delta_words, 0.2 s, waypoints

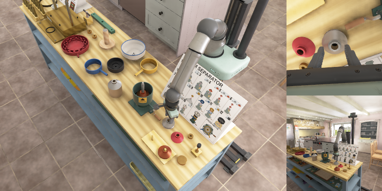R 155 1182 731, 0 100 0, -32 0 95, 48. Base. Camera 2049, 0 80 60, 100 0 0

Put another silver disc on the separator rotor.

R down 3 away 1 tipaway 0 B500500500
